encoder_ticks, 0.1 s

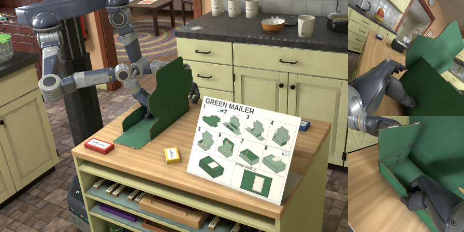R joints 33 63 -88 87 62 -64 29, 489 -33 20, -28 7 -96, 85 49 -21, 0, tips 18 41 123, 21 54 124, 3 50 123, -11 45 119, -27 53 109. L joints 38 17 -32 76 87 -50 -7, 575 114 61, 18 -95 -27, -98 -15 -11, 93, tips 10 8 124, 21 -99 126, 4 -103 125, -13 -102 122, -27 -99 105. Torso joints 601. Base. Camera 1815 -1149 885, -64 62 -46, 73 68 -9
2419,2768,1052,3039,2753,1321,2378,0,18,41,123,21,54,124,3,50,123,-11,45,119,-27,53,109,2481,2240,1684,2911,3042,1479,1964,93,10,8,124,21,-99,126,4,-103,125,-13,-102,122,-27,-99,105,601,0,0,2048

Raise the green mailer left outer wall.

2411,2762,1047,3029,2755,1326,2373,0,22,82,97,19,32,113,5,43,119,-11,45,119,-27,53,109,2479,2130,1683,3019,2932,1623,2027,96,17,12,124,21,-104,125,4,-104,125,-13,-104,122,-28,-103,103,600,0,0,2048
